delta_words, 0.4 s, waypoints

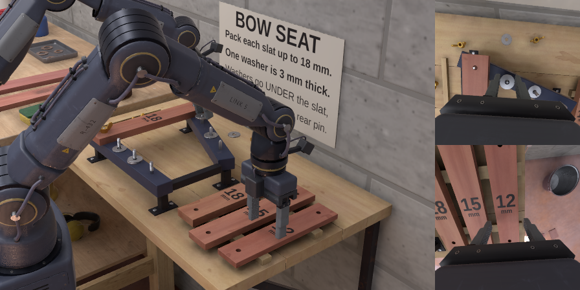R 93 674 998, 0 100 0, 60 0 -80, 70. L -39 631 1446, 19 97 15, 60 0 -80, 32. Base. Camera 735, 0 45 89, 100 1 0

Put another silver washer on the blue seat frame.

L right 1 down 17 close 3 B500500500
